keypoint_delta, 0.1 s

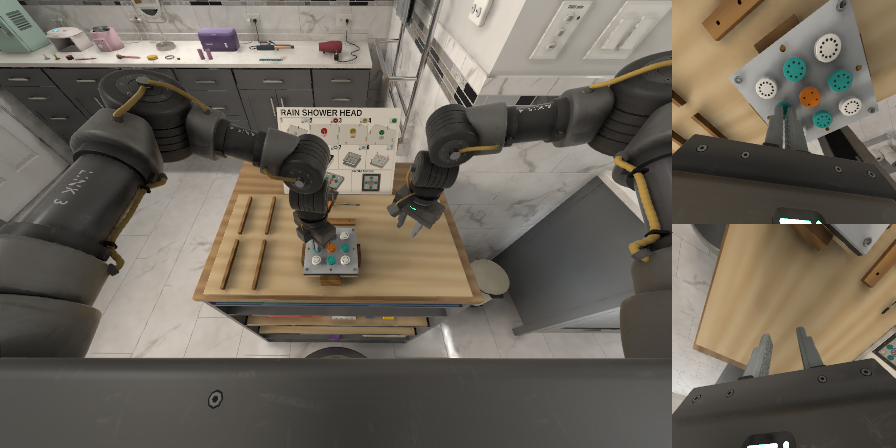R 199 513 356, 0 100 0, -70 0 71, 35. L -53 550 322, 0 100 1, 70 0 -71, 5. Base. Head 0 54. Camera 648, 0 81 58, 100 0 0

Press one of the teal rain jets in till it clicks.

R500500503500500499500500499 L499495512503500495497500502 B500500500
